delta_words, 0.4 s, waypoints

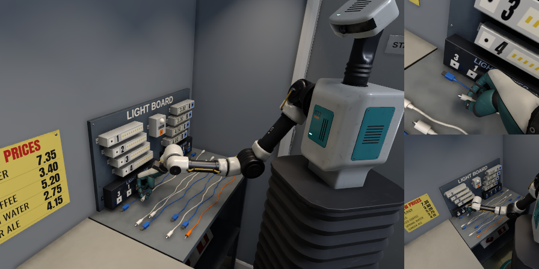R -202 670 931, -8 97 -25, -93 2 38, 0, tips 15 35 124, 17 56 125, 7 43 71, -9 40 63, -21 39 57. Base. Camera 701, 2 38 93, 100 -6 0

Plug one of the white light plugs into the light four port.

R up 3 close 1t501510498i501492497m500500495r500500496l500500497 B500500500
